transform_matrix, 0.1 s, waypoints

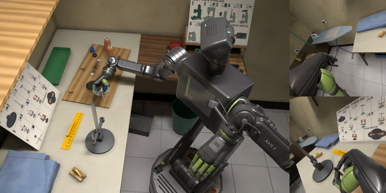R 339 -468 124, 29 86 -43, 94 -33 -1, 0, tips 18 35 106, 19 54 108, 7 44 67, -10 41 59, -21 40 54. L 341 257 448, 0 -1 -100, -100 0 0, 96, tips 15 12 123, 21 -106 124, 4 -106 125, -13 -107 122, -28 -104 102. Base. Camera 793 489 1311, -41 -52 -75, -80 60 2
right matrix: 0.150 0.945 0.291 0.339 0.399 -0.328 0.856 -0.468 0.904 -0.012 -0.426 0.124; gripper: 0.000; thumb: 0.018 0.035 0.106; index: 0.019 0.054 0.108; middle: 0.007 0.044 0.067; ring: -0.010 0.041 0.059; little: -0.021 0.040 0.054
left matrix: 0.000 -1.000 -0.004 0.341 -1.000 0.000 -0.007 0.257 0.007 0.004 -1.000 0.448; gripper: 0.096; thumb: 0.015 0.012 0.123; index: 0.021 -0.106 0.124; middle: 0.004 -0.106 0.125; ring: -0.013 -0.107 0.122; little: -0.028 -0.104 0.102
base: 0.000 0.000 0.000

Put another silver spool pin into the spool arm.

right matrix: 0.088 0.985 0.148 0.357 0.419 -0.172 0.891 -0.438 0.903 -0.017 -0.428 0.155; thumb: 0.018 0.037 0.105; index: 0.019 0.052 0.106; middle: 0.007 0.044 0.066; ring: -0.010 0.042 0.059
left matrix: 0.000 -1.000 0.000 0.341 -1.000 0.000 0.000 0.257 0.000 0.000 -1.000 0.448
base: 0.000 0.000 0.001
